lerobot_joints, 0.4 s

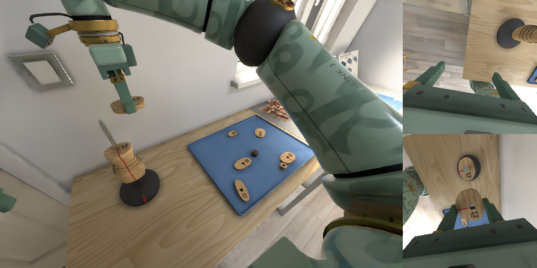R joints 129 8 -90 68 -114 130 -79, 535 -19 361, -1 0 -100, 100 8 -1, 58. L joints 138 59 -101 122 156 -120 103, 414 256 298, 0 0 -100, 0 -100 0, 110. Torso joints 220. Base. Head -28 42. Camera 193 -38 520, 66 -35 -67, -47 -88 0
{"right_j1.pos": 129.4, "right_j2.pos": 7.6, "right_j3.pos": -89.6, "right_j4.pos": 67.7, "right_j5.pos": -113.8, "right_j6.pos": 129.8, "right_j7.pos": -78.5, "right_grip.pos": 53, "left_j1.pos": 138.5, "left_j2.pos": 59.2, "left_j3.pos": -101.1, "left_j4.pos": 121.7, "left_j5.pos": 155.9, "left_j6.pos": -119.9, "left_j7.pos": 103.3, "left_grip.pos": 100, "t1.pos": 220.4, "forward.pos": 0.0, "left.pos": 0.0, "turn_left.pos": 0.0, "pan.pos": -28.1, "tilt.pos": 41.9}

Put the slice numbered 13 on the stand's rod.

{"right_j1.pos": 129.6, "right_j2.pos": 3.1, "right_j3.pos": -89.5, "right_j4.pos": 63.3, "right_j5.pos": -113.5, "right_j6.pos": 129.2, "right_j7.pos": -78.1, "right_grip.pos": 51, "left_j1.pos": 138.4, "left_j2.pos": 59.2, "left_j3.pos": -101.0, "left_j4.pos": 121.7, "left_j5.pos": 155.9, "left_j6.pos": -119.9, "left_j7.pos": 103.2, "left_grip.pos": 100, "t1.pos": 220.3, "forward.pos": 0.0, "left.pos": 0.0, "turn_left.pos": 0.0, "pan.pos": -28.0, "tilt.pos": 41.9}
